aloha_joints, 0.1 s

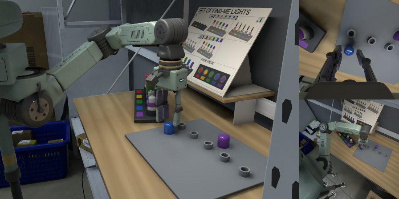R joints -47 114 73 110 62 97 80, 634 -102 58, 0 0 -100, 53 -85 0, 43. Torso joints 570. Base. Camera 426 -828 376, 19 92 -33, 98 -20 -1
[-0.824, 1.985, 1.266, 1.912, 1.075, 1.695, 1.398, 0.36, 0.570, 0.000, 0.000, 0.000]

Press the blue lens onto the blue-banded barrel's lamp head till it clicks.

[-0.826, 1.964, 1.292, 1.941, 1.102, 1.669, 1.387, 0.36, 0.570, 0.000, 0.000, 0.000]
